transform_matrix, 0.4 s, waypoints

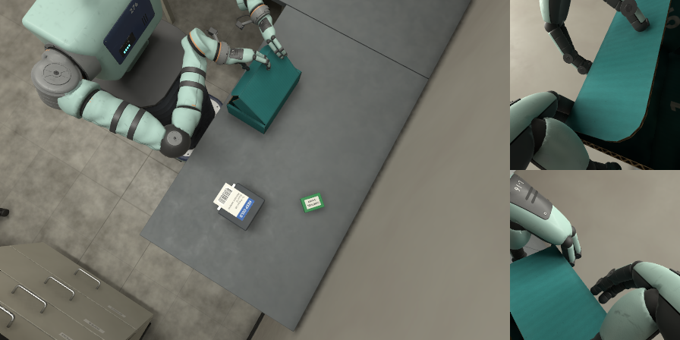R 418 140 974, 46 19 -87, 81 33 49, 63, tips 13 1 104, 18 77 105, 3 77 105. L 455 234 950, 74 -7 -67, -50 62 -61, 33, tips 13 -16 104, 18 -62 105, 4 -62 106. Base. Camera 655 -284 1888, -8 14 -99, 87 49 0
right matrix: -0.377 0.806 0.457 0.418 0.926 0.326 0.188 0.140 0.003 0.494 -0.870 0.974; gripper: 0.063; thumb: 0.013 0.001 0.104; index: 0.018 0.077 0.105; middle: 0.003 0.077 0.105
left matrix: -0.455 -0.499 0.737 0.455 -0.783 0.618 -0.065 0.234 -0.423 -0.607 -0.672 0.950; gripper: 0.033; thumb: 0.013 -0.016 0.104; index: 0.018 -0.062 0.105; middle: 0.004 -0.062 0.106
base: 0.000 0.000 0.000

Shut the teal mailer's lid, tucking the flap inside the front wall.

right matrix: -0.376 0.762 0.527 0.413 0.927 0.307 0.217 0.139 0.004 0.570 -0.822 0.930; thumb: 0.012 0.001 0.104; index: 0.018 0.078 0.105
left matrix: -0.457 -0.504 0.733 0.461 -0.784 0.617 -0.065 0.251 -0.420 -0.604 -0.677 0.969; index: 0.017 -0.062 0.105; middle: 0.004 -0.062 0.105
base: 0.001 0.000 0.000
